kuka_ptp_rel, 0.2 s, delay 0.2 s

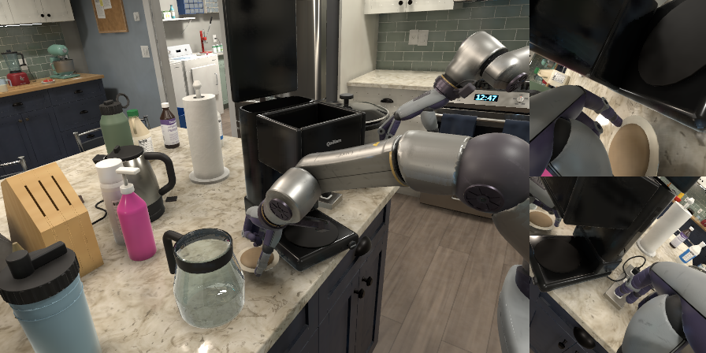R joints -39 -9 122 -46 57 58, 372 -183 207, -1 1 -100, 100 -4 -2, 106, tips 16 -12 136, 28 115 137, 5 116 138, -18 116 134. L joints -15 38 81 -3 25 -53, 661 120 46, 32 14 -94, -53 85 -6, 48, tips 16 -2 137, 27 -101 139, 5 -31 82, -11 -27 72. Camera 358 708 535, 38 -83 -41, -92 -39 -6

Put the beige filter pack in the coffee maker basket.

L: PTP_REL {A1 0.13, A2 -5.56, A3 1.87, A4 1.53, A5 3.55, A6 -2.48}
L: GRIP(32.7)
